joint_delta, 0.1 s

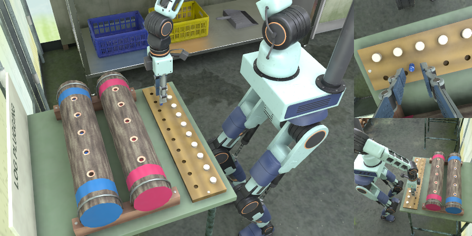R joints -112 -42 -126 126 -57 40 26, 385 -152 72, 1 -1 -100, -1 100 -1, 34. Torso joints 357. Base. Camera 646 746 887, -24 -66 -71, -94 34 0

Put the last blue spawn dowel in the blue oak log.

R498496497498498499501500 B500500500
